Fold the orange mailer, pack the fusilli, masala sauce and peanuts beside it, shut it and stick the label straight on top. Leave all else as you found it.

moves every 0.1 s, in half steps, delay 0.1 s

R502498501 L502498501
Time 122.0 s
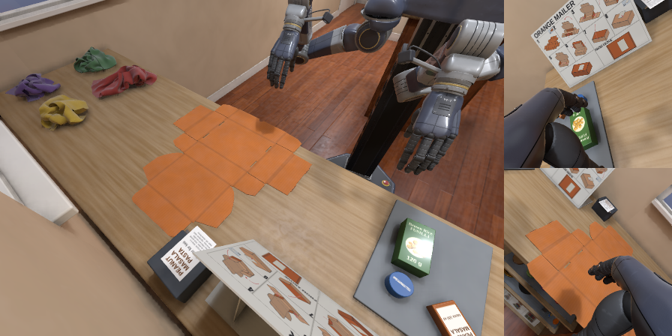C553 R528609436500600500455500410096t515488623i521606624m504606625r487607622l472604602e551619505 L592604342500600500544500590096t515512623i521394624m504394625r487393622l472396602e627606414

B501498499
B502492498
B503485496
B505477494
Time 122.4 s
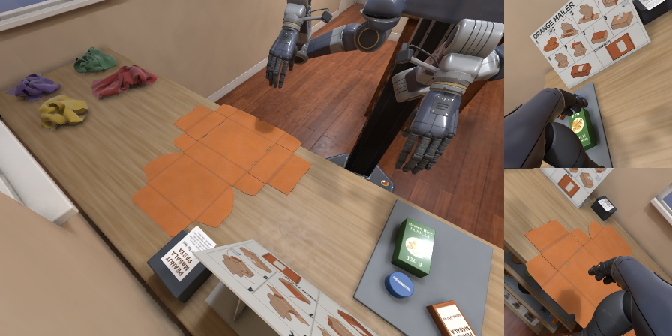C553 R525609438500600500455500411096t515488623i521606624m504606625r487607622l472604602e548619507 L588603343500600500545500589096t515512623i521394624m504394625r487393622l472396602e624606415

B507469492
L499500502 B509462490
B510457488
B511452487
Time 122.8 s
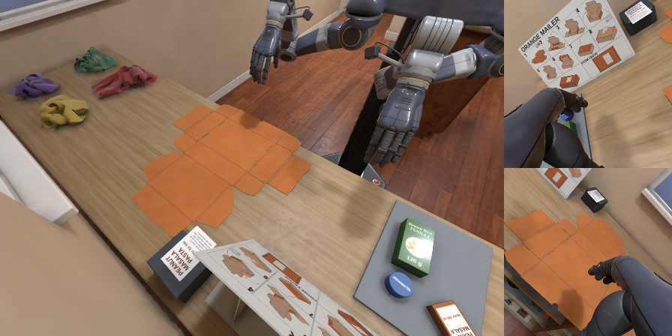C553 R508609446500600500452500412096t515488623i521606624m504606625r487607622l472604602e534619514 L568604349500600500548500588096t515512623i521394624m504394625r487393622l472396602e607606420

B512448486
B512444485
B513441484
B513440484
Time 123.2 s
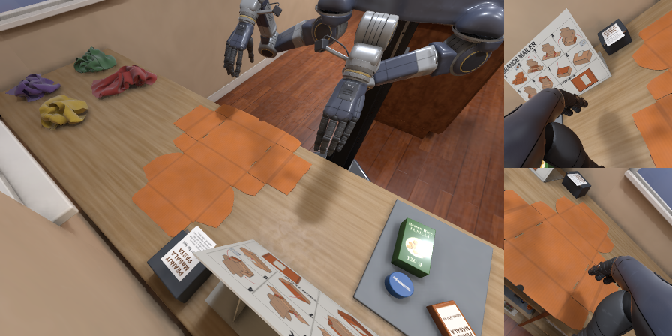C553 R483609459500600500448500414096t515488623i521606624m504606625r487607622l472604602e512619526 L539604360500600500552500586096t515512623i521394624m504394625r487393622l472396602e581606429

B513439484
B513439484
B514441484
B513443485
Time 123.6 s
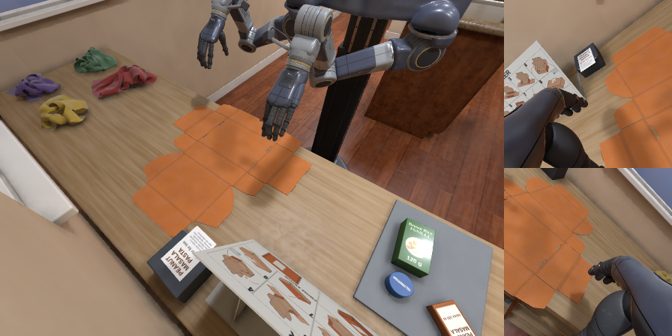C553 R457610475500600500444500417096t515488623i521606624m504606625r487607622l472604602e489619540 L508603373501600500556500583096t515512623i521394624m504394625r487393622l472396602e553606440

B512446486
B511451487
B510456488
B509462489
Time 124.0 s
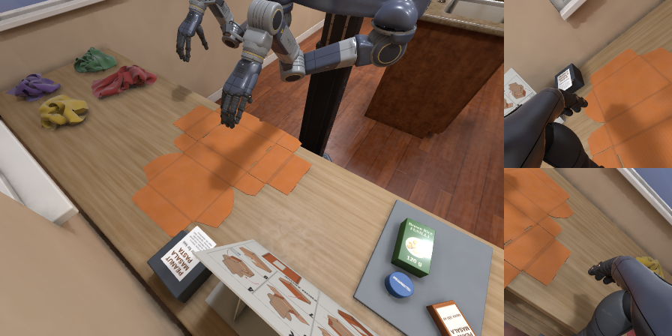C553 R436610489501600500441500419096t515488623i521606624m504606625r487607622l472604602e471619553 L482604385501600500559500581096t515512623i521394624m504394625r487393622l472396602e530606450

B507468491
B506475493
B504482495
B502490497
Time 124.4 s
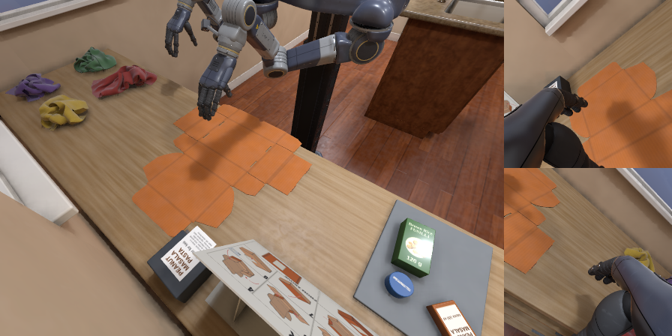C553 R425610497501600500439500421096t515488623i521606624m504606625r487607622l472604602e461619560 L469604392501600500561500579096t515512623i521394624m504394625r487393622l472396602e518606456

hold
hold
hold
hold
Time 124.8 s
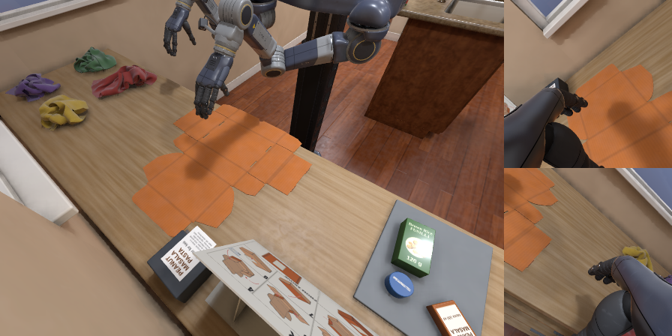C553 R425609497500600500439500421096t515488623i521606624m504606625r487607622l472604602e461619560 L469603392500600500561500579096t515512623i521394624m504394625r487393622l472396602e518606456

hold
R501500502
hold
hold
